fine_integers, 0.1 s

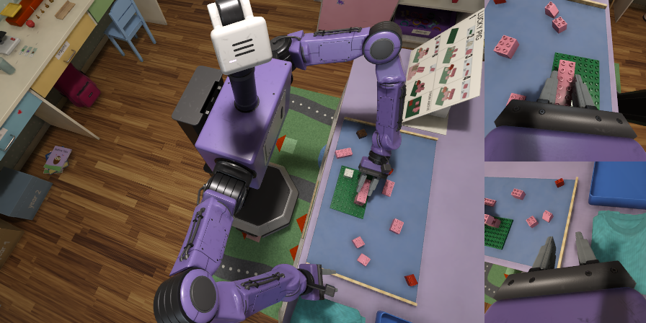R 430 -347 146, 66 24 -71, 34 -94 0, 40. L 481 6 68, -1 -74 -67, -100 1 0, 30. Base. Camera 258 -362 1077, -24 30 -92, 92 36 -13
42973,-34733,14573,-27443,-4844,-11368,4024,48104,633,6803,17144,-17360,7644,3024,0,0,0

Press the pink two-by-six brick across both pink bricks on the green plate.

42988,-34699,14562,-27446,-4845,-11366,4024,48108,684,6810,17152,-17352,7648,0,1,1,0
